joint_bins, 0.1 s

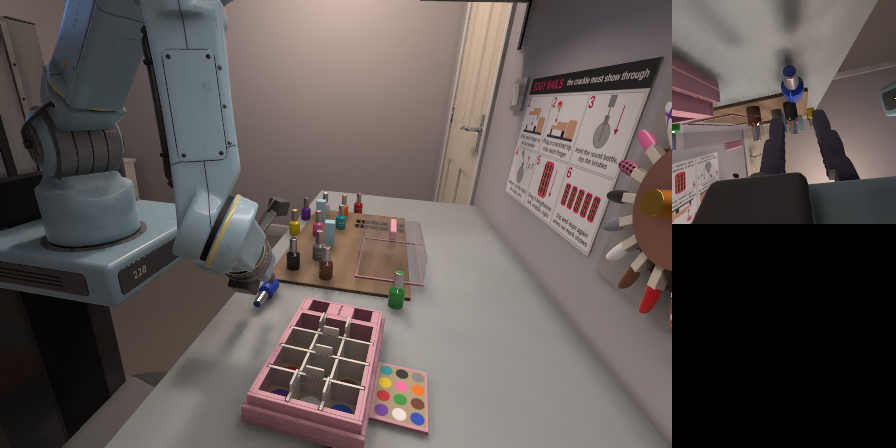R joints 24 44 -5 125 40 62 -5, 425 -54 65, 0 70 -71, -100 1 1, 27. Torso joints 495. Base. Camera 604 -494 342, -14 92 -36, 98 18 6

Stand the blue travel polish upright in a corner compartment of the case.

128 128 128 129 129 127 127 96 128 128 128 128
